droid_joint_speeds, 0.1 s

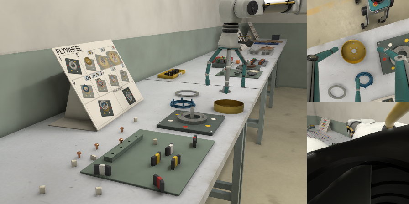R joints 150 77 -138 135 99 -85 9, 442 -352 95, 3 0 -100, 72 69 2, 142, tips 0 -79 199, 67 38 200, -67 39 200. Torso joints 254. Base. Camera 208 857 356, 39 -88 -26, -91 -41 0

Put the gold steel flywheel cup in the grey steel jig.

[-0.07, 0.07, 0.07, 0.03, -0.04, -0.05, -0.01, 0.14, 0.000, 0.000, 0.000, 0.000, 0.000, 0.000, 0.000, 0.000, 0.000, -0.001, 0.000, 0.000, 0.00]
